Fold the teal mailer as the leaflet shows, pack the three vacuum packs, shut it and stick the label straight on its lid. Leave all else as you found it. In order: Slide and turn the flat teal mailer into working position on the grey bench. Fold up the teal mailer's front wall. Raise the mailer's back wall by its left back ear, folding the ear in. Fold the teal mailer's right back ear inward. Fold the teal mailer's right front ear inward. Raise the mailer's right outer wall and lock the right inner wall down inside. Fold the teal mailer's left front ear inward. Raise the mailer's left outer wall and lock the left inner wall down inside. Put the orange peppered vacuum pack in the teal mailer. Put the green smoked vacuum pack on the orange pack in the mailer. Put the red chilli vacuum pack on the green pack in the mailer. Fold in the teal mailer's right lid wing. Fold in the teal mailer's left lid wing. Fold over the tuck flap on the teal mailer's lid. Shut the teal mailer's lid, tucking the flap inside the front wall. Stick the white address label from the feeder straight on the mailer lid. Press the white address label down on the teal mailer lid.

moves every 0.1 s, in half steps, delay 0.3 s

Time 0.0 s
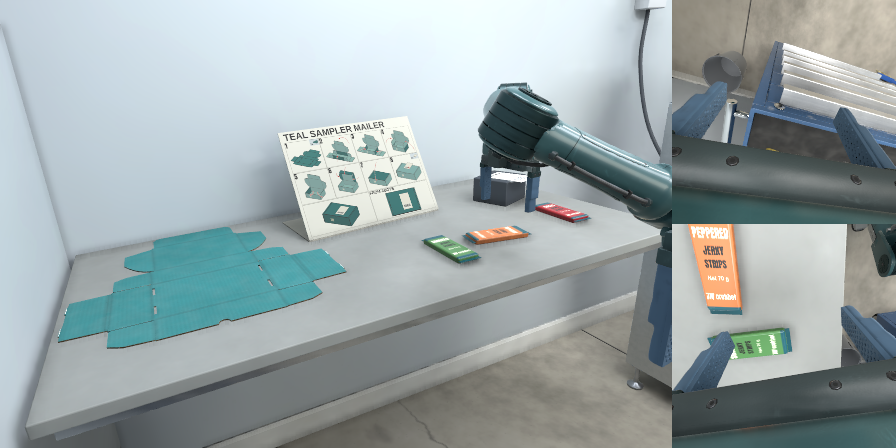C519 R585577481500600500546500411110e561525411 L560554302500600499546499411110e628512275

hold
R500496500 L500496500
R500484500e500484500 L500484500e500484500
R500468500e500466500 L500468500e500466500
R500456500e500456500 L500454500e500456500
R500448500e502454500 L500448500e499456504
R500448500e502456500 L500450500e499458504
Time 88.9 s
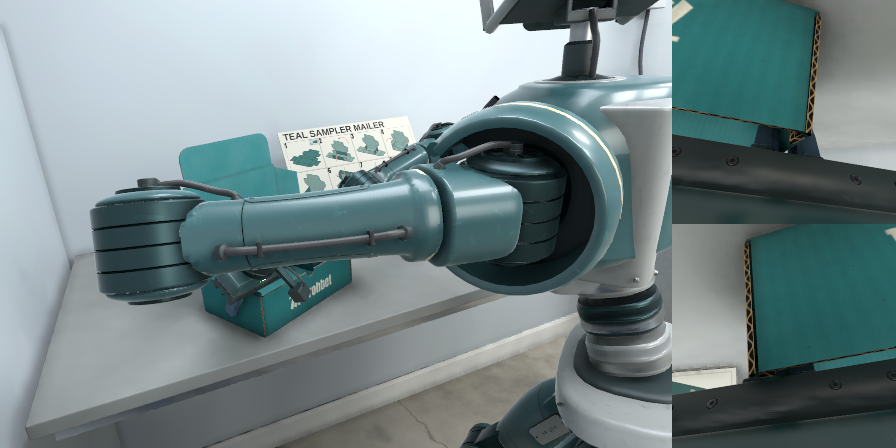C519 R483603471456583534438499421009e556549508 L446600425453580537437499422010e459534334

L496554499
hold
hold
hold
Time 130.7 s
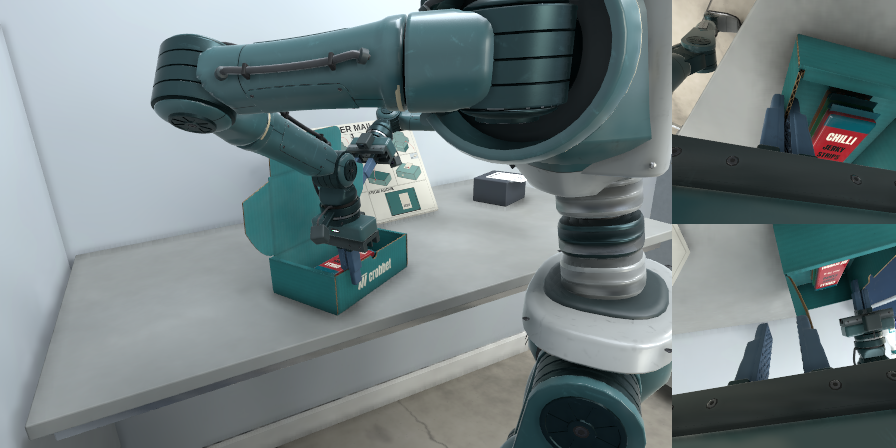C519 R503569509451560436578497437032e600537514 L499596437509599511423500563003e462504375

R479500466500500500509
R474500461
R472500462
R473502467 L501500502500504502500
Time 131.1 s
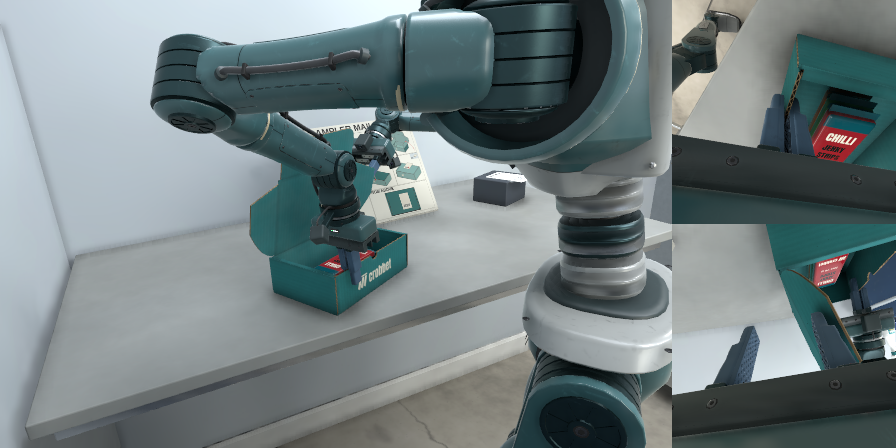C519 R501569503452561437578497437059e599538514 L499596437509599512422500563003e461504374

R476502473498500500489
R477500478
R479500487500500502480
R483500494
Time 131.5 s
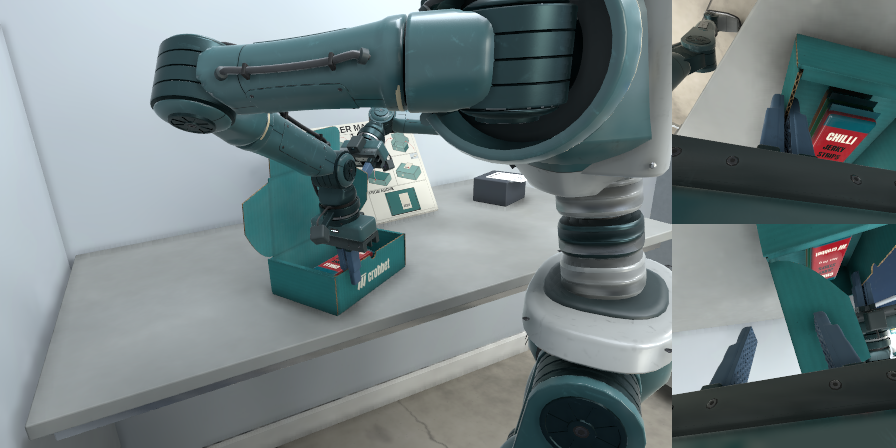C519 R496569496452561436578497438059e595540513 L499596437509599511422500563003e462504375

R490500500500502500480
R491500502
R491502504500500500481
R491502504
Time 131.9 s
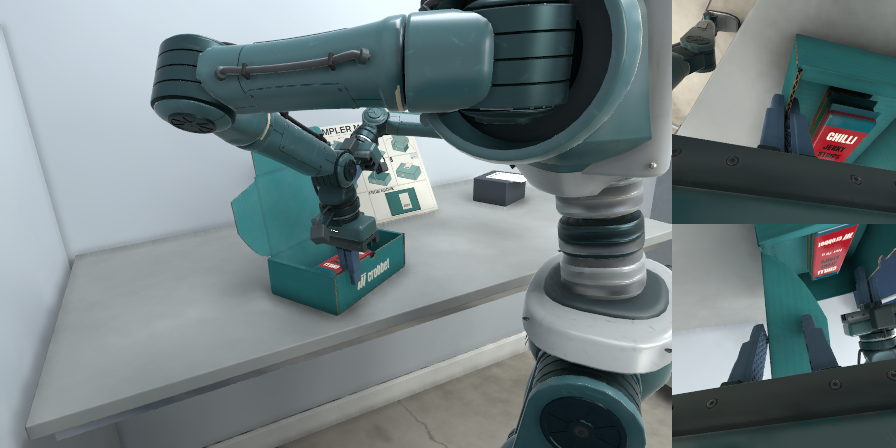C519 R493569494452560436579497438031e593541512 L499596437509599511422500563003e462504375

R493502502
L502500500
hold
R498500501500502500497
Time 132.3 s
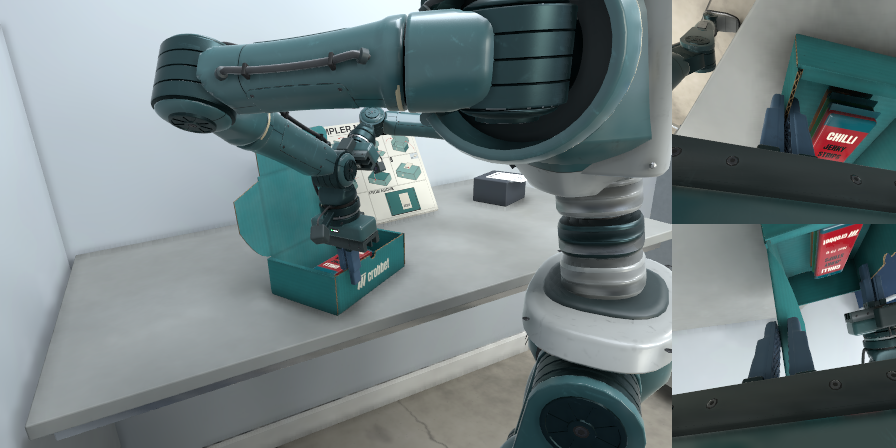C519 R491569495452560436579496438007e591541512 L499596438509599511422500563003e462504375

hold
hold
R498500501502502500503
hold
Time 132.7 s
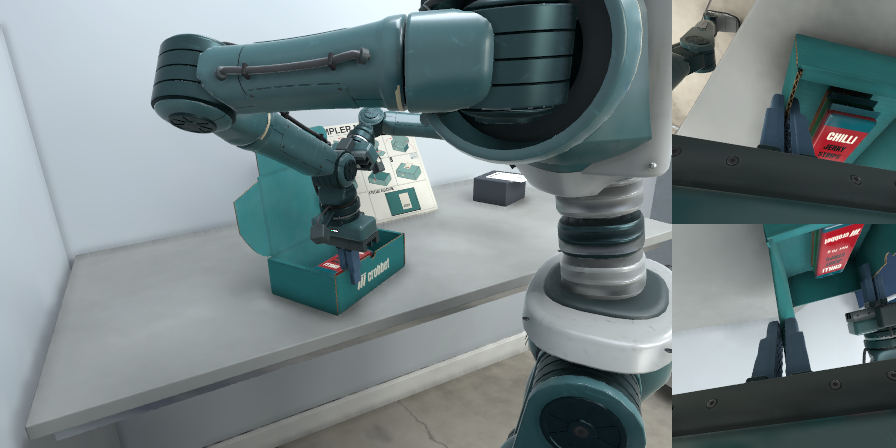C519 R491569495452560436578496438005e591541512 L499596438508599511422499563003e462504375

R498500500500502502497
R500500500500500502500
hold
R498500501500502500503
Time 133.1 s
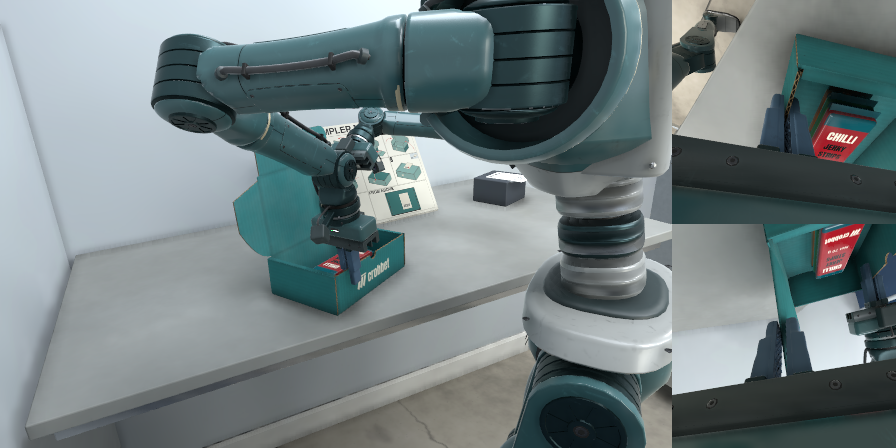C519 R491569495452560436578496438006e591541512 L499596438508599511422499563003e462504375

hold
R498500501502502500497
R498500500
hold
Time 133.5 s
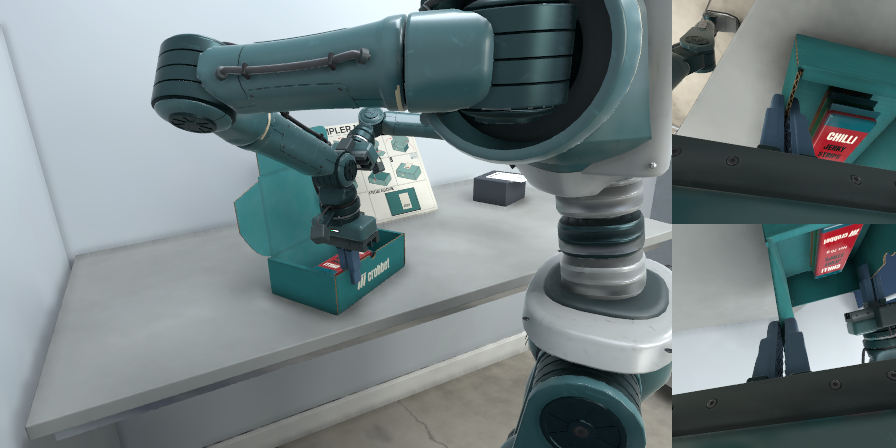C519 R491569495453560436579496438007e591541512 L499596438508599511422499563003e462504375

R500500500500500500500 L500500500500500500500
hold
hold
R498500501500502500510
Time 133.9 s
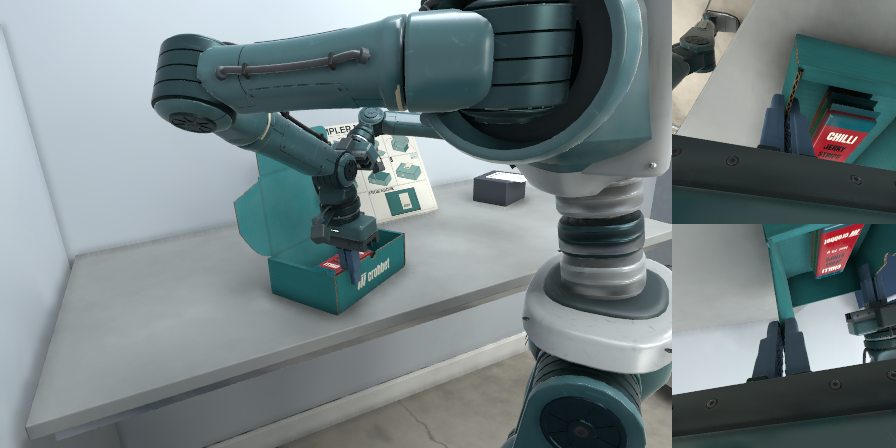C519 R492569495453560436579496438005e590541512 L499596438508599511422499563003e462504375

hold
R498500501501502502503
R498500501501504502500 L502500499500504500500
R496502501 L502500499498506500500
